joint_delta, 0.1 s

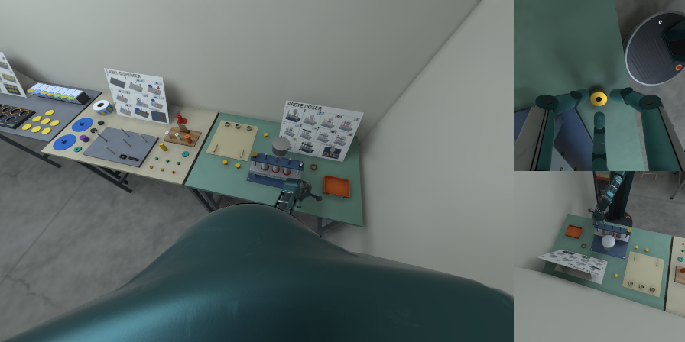R joints 34 10 72 -27 -50 -134, 390 -259 23, -1 1 -100, -37 93 1, 39, tips 0 -28 153, 24 14 152, -24 14 152. Torso joints 833. Base. Camera 95 -8 902, 49 -6 -87, -12 -99 0

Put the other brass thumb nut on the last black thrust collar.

R500507460486530521501i500500500m500500500 B500500500
